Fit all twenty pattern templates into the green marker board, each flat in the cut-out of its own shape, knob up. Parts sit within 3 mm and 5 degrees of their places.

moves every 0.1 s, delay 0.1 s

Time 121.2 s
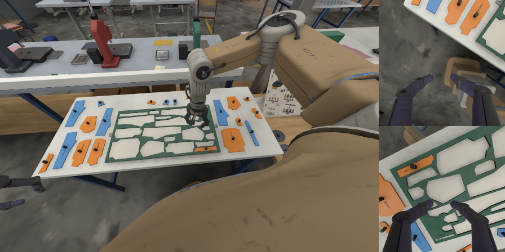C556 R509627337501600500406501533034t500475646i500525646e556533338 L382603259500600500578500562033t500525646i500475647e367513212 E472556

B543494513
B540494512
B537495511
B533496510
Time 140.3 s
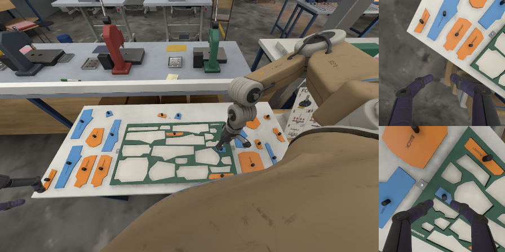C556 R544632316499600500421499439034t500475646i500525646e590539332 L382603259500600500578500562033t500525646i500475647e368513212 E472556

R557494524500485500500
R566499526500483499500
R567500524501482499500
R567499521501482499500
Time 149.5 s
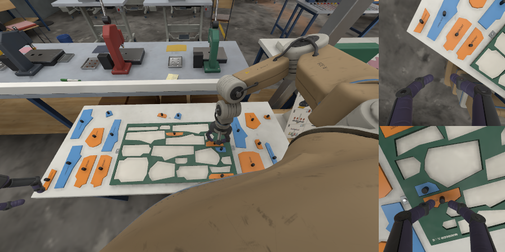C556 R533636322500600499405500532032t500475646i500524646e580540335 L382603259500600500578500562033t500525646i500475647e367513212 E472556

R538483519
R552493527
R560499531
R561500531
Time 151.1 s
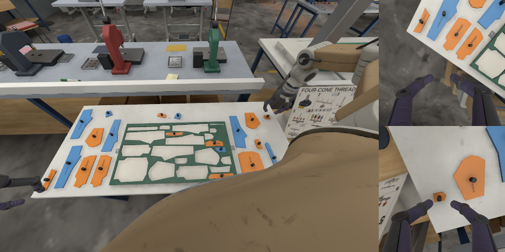C556 R617634365499600499406499533035t500474646i500525646e610538318 L382603259500600500578500562033t500525646i500475647e367513212 E472556

R499507500
R499501499
R499499498
R499499498501500500500
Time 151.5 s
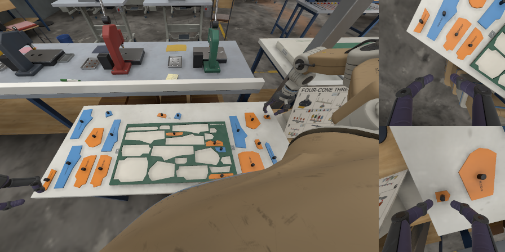C556 R617637365500600499405500533035t500474646i500525646e610539319 L382603259500600500578500562033t500525646i500475647e367513212 E472556

hold
hold
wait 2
R499497499
R498497499
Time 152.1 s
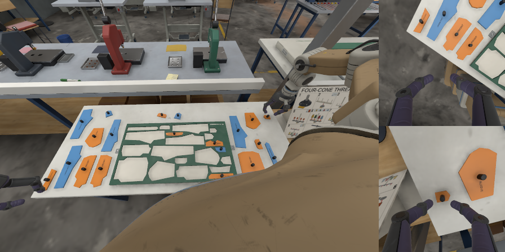C556 R617637365500600500405500533035t500474646i500525646e610539318 L382603259500600500578500562033t500525646i500475647e367513212 E472556

hold
hold
hold
R499505498t500504500i500496500
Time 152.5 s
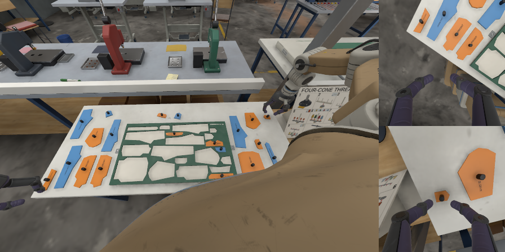C556 R617637365500600500405500533035t500474646i500525646e610539318 L382603259500600500578500562033t500525646i500475647e367513212 E472556

R499511498
R499512498500500499500
R499511498t500504500i500496500
R500507498i500496500
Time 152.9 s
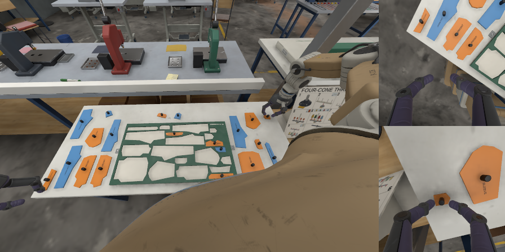C556 R617643365501600500405501533026t500478646i500521646e608542320 L382603259500600500578500562033t500525646i500475647e367513212 E472556

R500503499t500504500i500496500
Rt500504500i500496500
Ri500496501
Rt500504501
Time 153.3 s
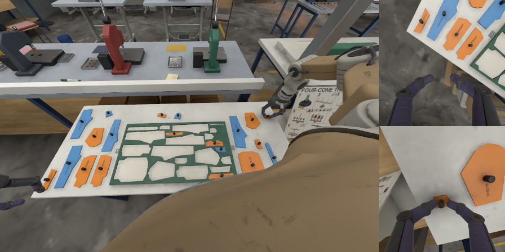C556 R617644365500600500405500533017t500483645i500517646e608542320 L382603259500600500578500562033t500525646i500475647e367513212 E472556

Rt500504500i500496500
Rt500504500i500495500
Rt500499500i500495500
Ri500495500
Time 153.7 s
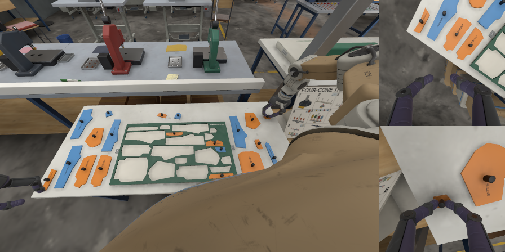C556 R617644365500600500405500533011t500486646i500513647e608542320 L382603259500600500578500562033t500525646i500475647e367513212 E472556

Rt500504498i500496498
R500498498t500510497i500491496
R501491498t500514495i500487494
R500480499500499501500t500512496i500486494
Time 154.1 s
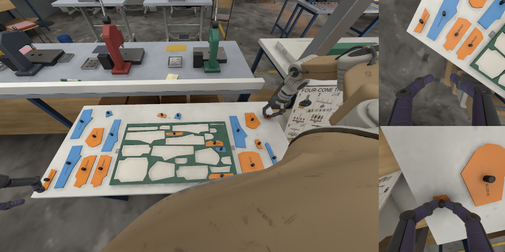C556 R617643365501600500405501533008t500487646i500512646e608542319 L382603259500600500578500562033t500525646i500475647e367513212 E472556

R497470498500496501500i500485493
R491466496500491500500
R477475491500476500500
R465487488499461500500
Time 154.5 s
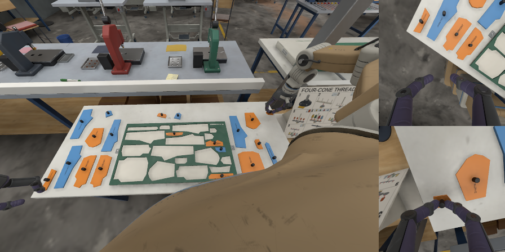C556 R612631364500600500401500516008t500488646i500512646e613536315 L382603259500600500578500562033t500525646i500475647e367513212 E472556

R458495486499453500500
R457498487499452500500
R457498486499453500500e494495506
R456498486500452501500e492495508
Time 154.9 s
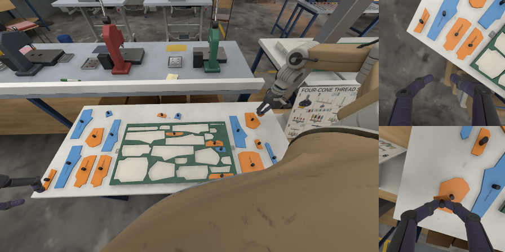C556 R595631359501600499414500449008t500488646i500512646e613535316 L382603259500600500578500562033t500525646i500475647e367513212 E472556

R458498486500453501500e490496511
R458499486499453500500
R457499487499452500500
R456499486499452500500
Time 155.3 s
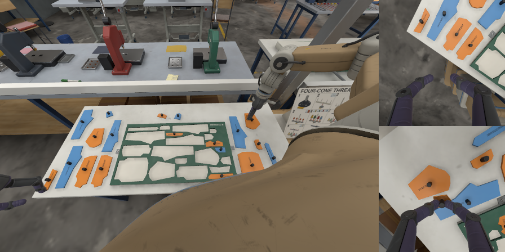C556 R577632354501600500466500406008t500488646i500512646e608535321 L382604259500600500578500562033t500525646i500475647e367513212 E472556

R457498486499452501500e478496517 Le501500501
R458498486500452501500e476494517
R458498486500452500500
R457498486500453500500
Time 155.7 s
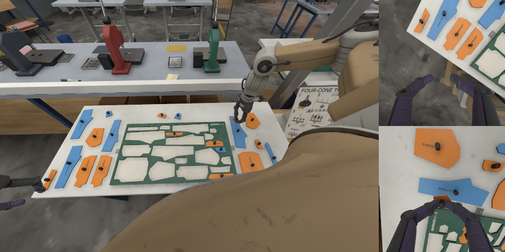C556 R559631349502600500535500406008t500488646i500512646e598532328 L382603259500600500578500562033t500525646i500475647e367513212 E472556

R456499486500452500500
R457499487500452500500
R459499487500454500500e463496514
R462501487500457501500e463495511
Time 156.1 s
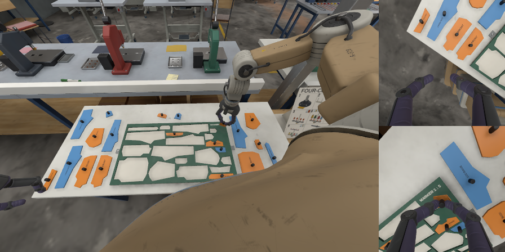C556 R539631343502600502591499458008t500488646i500512646e584531334 L382603259500600500578500562033t500525646i500475647e367513212 E472556

R473509490500468500500e470504508
R485517494500482500500e480511505 Le500502501
R495519497500493501500
R499515499500498501500
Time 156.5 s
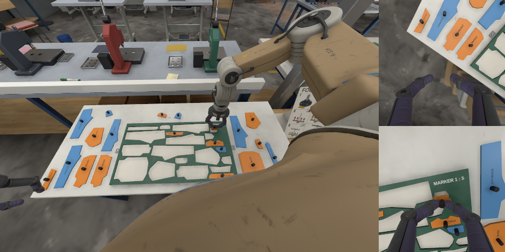C556 R533636341502600502598499481008t500488646i500512646e575533337 L382603259500600500578500562033t500525646i500475647e368512212 E472556

R501509499
hold
hold
hold
hold
